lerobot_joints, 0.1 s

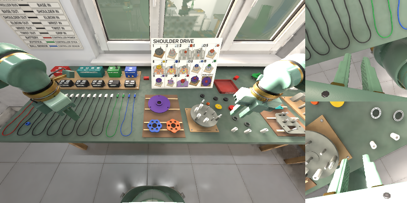R joints 112 77 -100 120 -123 104 28, 446 -365 121, -1 0 -100, -32 -95 0, 25. L joints 107 73 -86 130 -125 114 -11, 416 304 158, 0 0 -100, -52 -85 0, 20. Torso joints 188. Base. Head 0 51. Camera 212 0 494, 63 0 -78, 0 -100 0
{"right_j1.pos": 112.3, "right_j2.pos": 77.0, "right_j3.pos": -100.2, "right_j4.pos": 119.7, "right_j5.pos": -122.8, "right_j6.pos": 103.8, "right_j7.pos": 28.4, "right_grip.pos": 23, "left_j1.pos": 106.5, "left_j2.pos": 72.7, "left_j3.pos": -86.2, "left_j4.pos": 130.3, "left_j5.pos": -124.8, "left_j6.pos": 114.5, "left_j7.pos": -11.5, "left_grip.pos": 18, "t1.pos": 188.2, "forward.pos": 0.0, "left.pos": 0.0, "turn_left.pos": 0.0, "pan.pos": 0.0, "tilt.pos": 51.0}

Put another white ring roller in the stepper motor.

{"right_j1.pos": 110.7, "right_j2.pos": 83.5, "right_j3.pos": -101.2, "right_j4.pos": 121.0, "right_j5.pos": -124.2, "right_j6.pos": 102.2, "right_j7.pos": 24.2, "right_grip.pos": 23, "left_j1.pos": 106.5, "left_j2.pos": 72.6, "left_j3.pos": -86.3, "left_j4.pos": 130.3, "left_j5.pos": -124.9, "left_j6.pos": 114.5, "left_j7.pos": -11.5, "left_grip.pos": 18, "t1.pos": 188.2, "forward.pos": -0.2, "left.pos": 0.2, "turn_left.pos": 0.0, "pan.pos": 0.0, "tilt.pos": 51.0}
